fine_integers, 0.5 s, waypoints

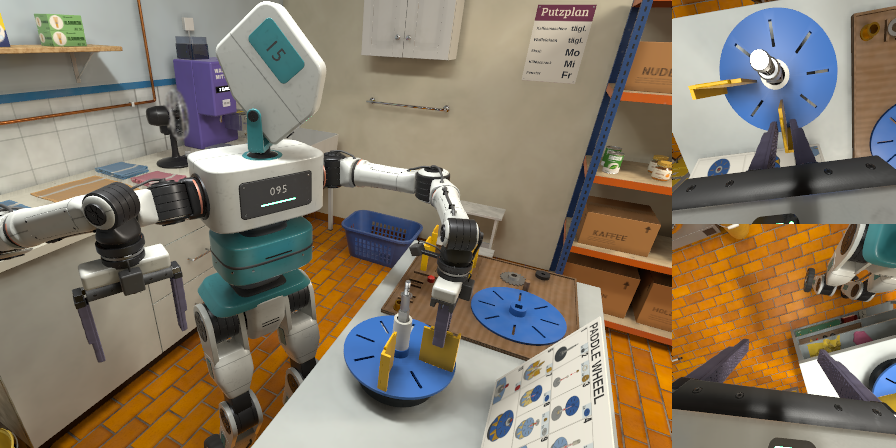R 328 -383 260, 0 0 -100, 0 100 0, 128. L 571 169 161, 0 0 -100, -43 90 0, 23. Base. Camera 974 -443 768, -72 54 -44, 59 80 3
32778,-38293,26027,-1,31415,8,12800,57120,16884,16087,-6927,30638,-29,2273,0,0,0

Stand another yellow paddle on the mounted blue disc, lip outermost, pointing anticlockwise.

32781,-38296,26035,-1,31415,8,12800,57056,16950,18863,-6922,30605,-7,2331,13,0,-4
